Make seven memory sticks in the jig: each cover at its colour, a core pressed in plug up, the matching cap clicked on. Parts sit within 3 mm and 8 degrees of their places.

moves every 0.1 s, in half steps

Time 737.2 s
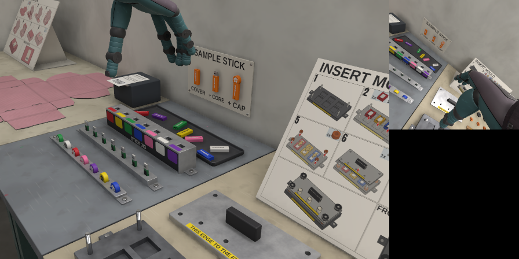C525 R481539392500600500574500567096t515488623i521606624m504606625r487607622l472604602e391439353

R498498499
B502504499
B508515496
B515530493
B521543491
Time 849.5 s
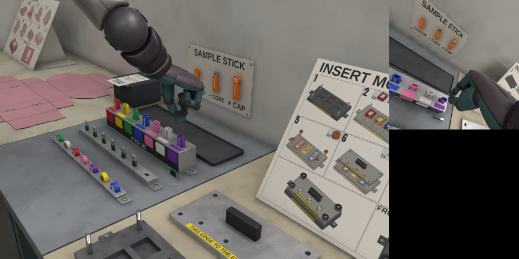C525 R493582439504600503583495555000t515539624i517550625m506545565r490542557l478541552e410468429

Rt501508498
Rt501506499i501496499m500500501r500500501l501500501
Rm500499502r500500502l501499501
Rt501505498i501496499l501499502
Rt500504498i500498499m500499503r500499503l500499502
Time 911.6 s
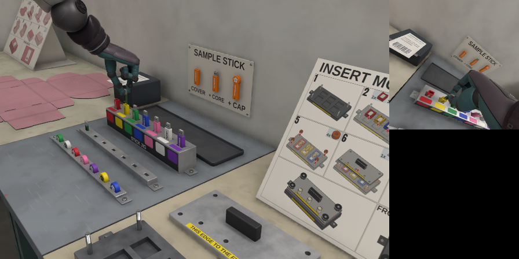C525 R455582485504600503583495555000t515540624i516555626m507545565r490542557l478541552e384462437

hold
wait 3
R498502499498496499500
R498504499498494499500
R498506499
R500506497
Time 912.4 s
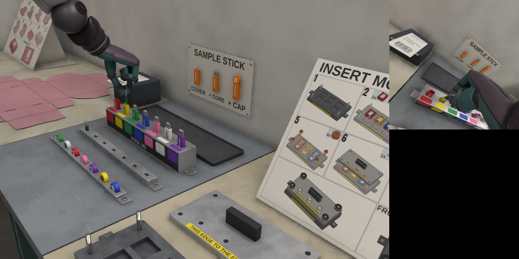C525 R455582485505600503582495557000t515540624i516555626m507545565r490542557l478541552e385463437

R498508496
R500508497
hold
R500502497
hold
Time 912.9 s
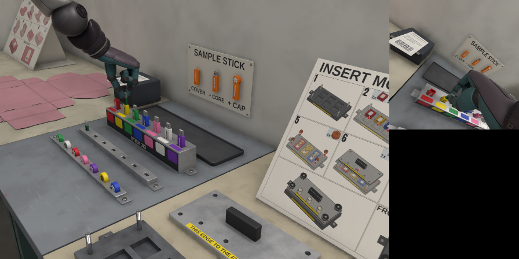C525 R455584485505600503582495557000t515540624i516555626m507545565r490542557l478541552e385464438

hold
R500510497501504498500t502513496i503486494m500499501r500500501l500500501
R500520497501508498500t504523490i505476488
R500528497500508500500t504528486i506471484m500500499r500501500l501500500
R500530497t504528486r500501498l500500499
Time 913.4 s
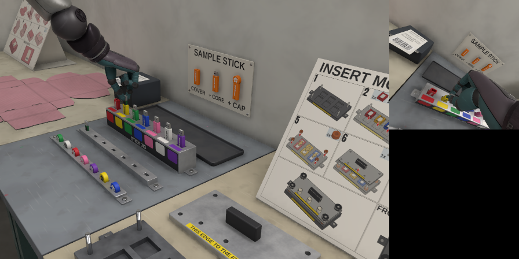C525 R454587485505600503584494555000t515541624i516554625m507544565r490542558l478541553e383466441

R500530497m500501498l500500498
R498526496
R498518496
R497514495
R498496496
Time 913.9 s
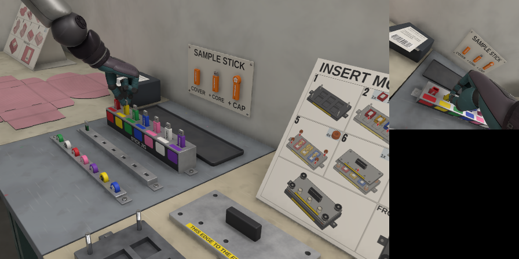C525 R455589485505600504584493554000t515541623i516554625m507545563r490543556l478541551e383469444

R500480497
R500478497
hold
hold
R500494497
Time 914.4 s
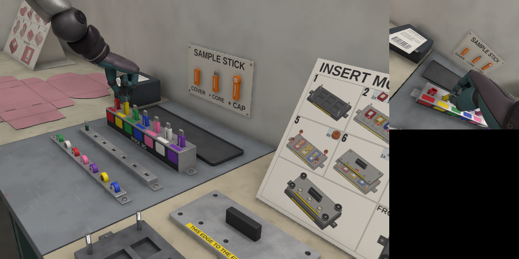C525 R454587485505600503584494554000t515541623i516554625m507545563r490543556l478541551e383467442

hold
hold
hold
R500506497
R500514497t504521491i504478489
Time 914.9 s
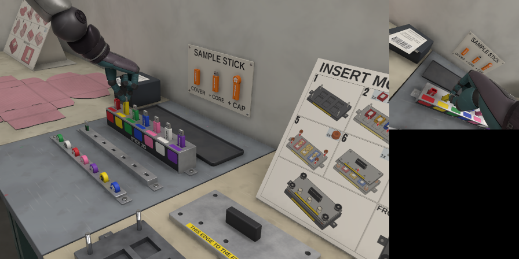C525 R455587485505600503584494554000t515541623i516554625m507545563r490543556l478541551e383467442

R500516497t501507497i501492497
R500512497t500499500i500501500
Rt500497500i499503500
Rt500496500i499505500
hold
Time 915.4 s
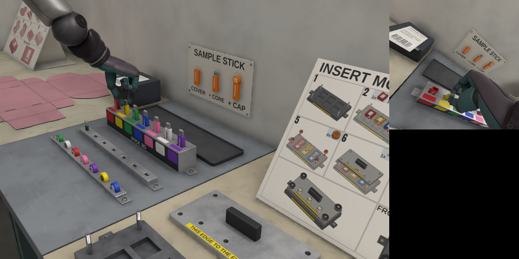C525 R454589485505600503584494554000t515537624i516558625m507545563r490543556l478541551e383468443

Rt500497500i500502500m500500501r500500501l500500501
Rt500497500i500501500m500499505r500499502l500500503
Ri500501500m500498507r500498506l500499503
Rm500500505r500499504l501498505
R498490499t501499501i500501500m499501504l501499503
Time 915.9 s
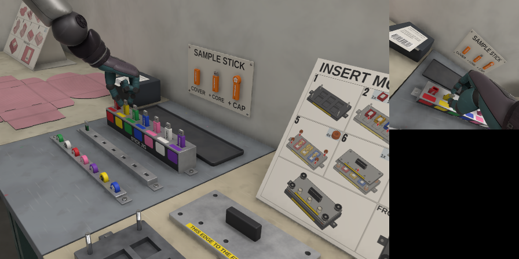C525 R455589485505600503584494554004t515534624i516560625m507544570r490541561l478540556e383469443

R498474499m499500502r500500502l500500503
R495446496m500500502l500500502
R489410494m500500502r500500502
R465412489500498500500m500500502r500500502l501500501
R433450481r500500502l501500501
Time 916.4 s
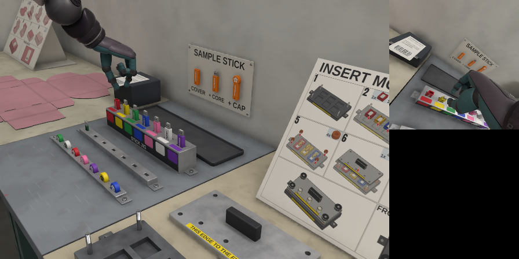C525 R452576484505600503584494554005t515533625i516561625m506544573r490541564l479540558e381460435

R410510477m500499501
R404562478500498500500r500499501l500499501
R411594479r500499501e413566571
R420610478500498500500e419588579
R436596481502498501500e434584567
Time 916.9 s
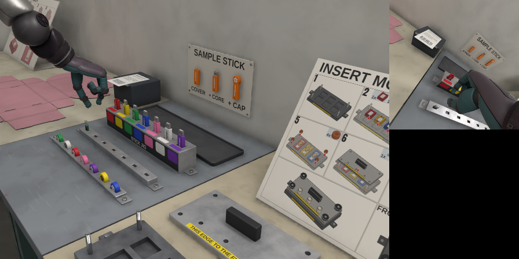C525 R433591480505600503583494556004t515533625i516561625m506543574r490540566l478539560e363467443

R457566486
R479534491
hold
hold
hold
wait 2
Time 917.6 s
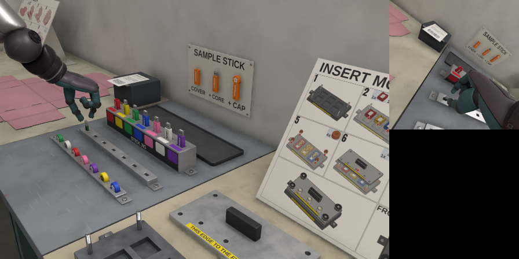C525 R429597479504600504583495556004t515533625i516561625m506543574r490540566l478539560e358474449

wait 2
R498510499
R498520499t500506500i500496500
R498524499
R498518499i500496500
Rt500505500i501495500
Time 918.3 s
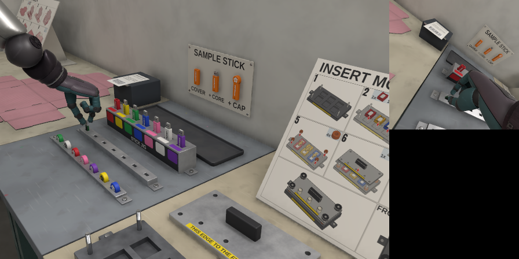C525 R429601479504600503583495556000t515538625i516557625m506543574r490540566l478539560e358478451

Rt500505500
Rt500502499i500498499
R500500497t500506498i500495498m500500499r500500499l500501499
Rt501507497i501492497m500500497r500500497l501500497
Rt500508497l501501497
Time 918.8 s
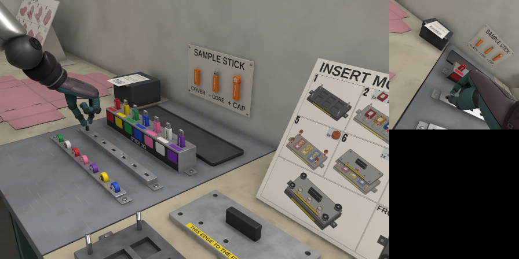C525 R429601479504600504583495556000t515540625i516556625m506543573r490540564l479539558e357478452

R500488497m500500497r500500497
R500470497t501507498m500500497r500500497l500500498
R504440501m500500497l500500498
R512412507m500500497r500500497l500500498
R529400521
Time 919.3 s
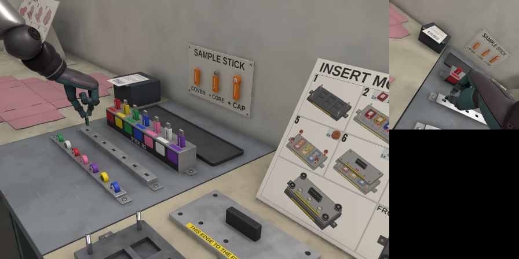C525 R429594480504600504583494556000t515540625i516555625m506544568r491540560l479540555e358471447

R550406536m500500497r500501498l500501498
R571432556500502500500
R587464567
R580488563m500501499r499501499l500501499
R558498543
